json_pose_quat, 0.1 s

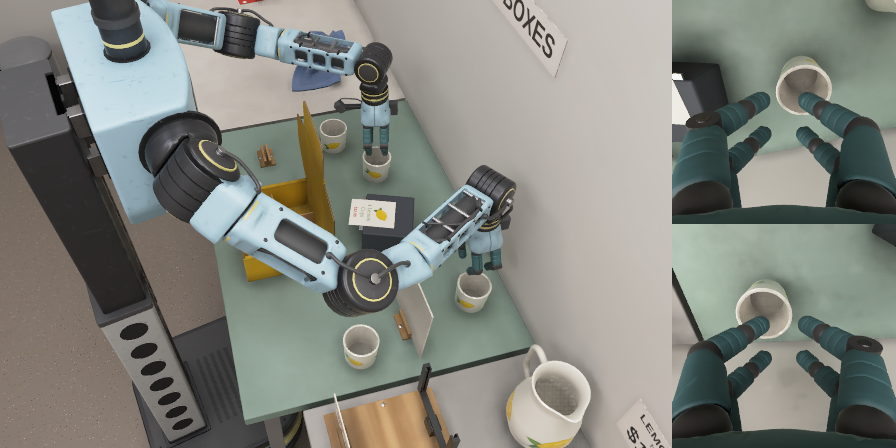R 556 -318 124, 9 2 -100, 20 98 4, 24, tips 19 -20 131, 19 20 131, -19 20 131, -19 -20 131. L 538 59 125, 6 -8 -100, 52 85 -4, 24, tips 19 20 131, 19 -20 131, -19 -20 131, -19 20 131. Base. Camera -5 -832 1107, 28 57 -78, 90 -44 0
{"right": {"position": [0.556, -0.318, 0.124], "rotation": [0.045, 0.099, 0.994, 0.015], "gripper": 0.024, "thumb": [0.019, -0.020, 0.131], "index": [0.019, 0.020, 0.131], "middle": [-0.019, 0.020, 0.131], "ring": [-0.019, -0.020, 0.131]}, "left": {"position": [0.538, 0.059, 0.125], "rotation": [0.037, 0.271, 0.961, -0.030], "gripper": 0.024, "thumb": [0.019, 0.020, 0.131], "index": [0.019, -0.020, 0.131], "middle": [-0.019, -0.020, 0.131], "ring": [-0.019, 0.020, 0.131]}, "base": [0.000, 0.000, 0.000]}

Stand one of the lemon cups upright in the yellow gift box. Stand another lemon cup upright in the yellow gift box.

{"right": {"position": [0.556, -0.318, 0.113], "thumb": [0.019, -0.020, 0.130], "index": [0.019, 0.019, 0.131], "ring": [-0.019, -0.019, 0.131]}, "left": {"position": [0.537, 0.059, 0.114]}}
